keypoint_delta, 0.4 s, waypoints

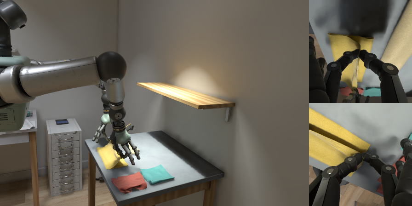R -123 502 1003, 11 97 19, 87 -1 -49, 0, tips 0 -5 143, 23 78 145, 0 7 147, -23 78 145. L -227 501 1204, 10 98 -19, 88 0 47, 0, tips 0 5 145, 23 -87 141, 0 -6 148, -23 -78 145. Base. Camera 560, 2 22 98, 100 -7 0

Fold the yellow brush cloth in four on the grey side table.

R499462493502496513502496515t500522486i500501500m500462473r500501500 L501460499498500502498500502t500474485i500500500m500541470r500500500 B500499500
